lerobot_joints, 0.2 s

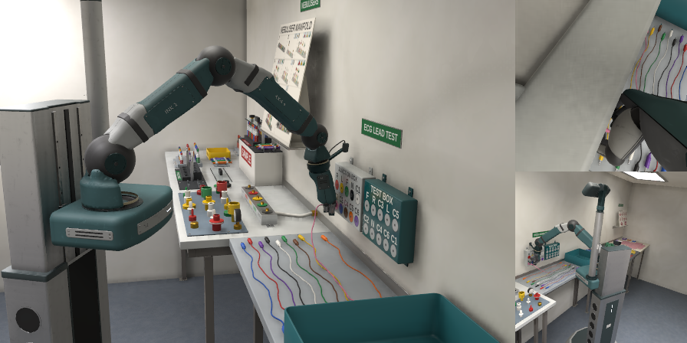R joints -41 46 84 40 121, 530 435 127, 1 69 -72, 22 -71 -67, 0, tips 15 36 106, 19 56 108, 7 45 63. Torso joints 673. Base. Camera 652 -1091 575, -21 95 -22, 98 22 0
{"j1.pos": -40.8, "j2.pos": 45.8, "j3.pos": 83.5, "j4.pos": 39.8, "j5.pos": 121.5, "grip.pos": 0, "thumb_x.pos": 14.9, "thumb_y.pos": 35.9, "thumb_z.pos": 105.6, "index_x.pos": 18.5, "index_y.pos": 55.6, "index_z.pos": 108.4, "middle_x.pos": 6.5, "middle_y.pos": 45.5, "middle_z.pos": 62.8, "t1.pos": 672.9, "forward.pos": 0.0, "left.pos": 0.0, "turn_left.pos": 0.0}

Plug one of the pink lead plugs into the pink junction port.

{"j1.pos": -40.8, "j2.pos": 46.0, "j3.pos": 83.1, "j4.pos": 39.9, "j5.pos": 121.4, "grip.pos": 0, "thumb_x.pos": 15.9, "thumb_y.pos": 39.4, "thumb_z.pos": 103.6, "index_x.pos": 19.5, "index_y.pos": 50.6, "index_z.pos": 105.9, "middle_x.pos": 6.6, "middle_y.pos": 45.5, "middle_z.pos": 62.7, "t1.pos": 672.9, "forward.pos": 0.1, "left.pos": 0.0, "turn_left.pos": 0.0}
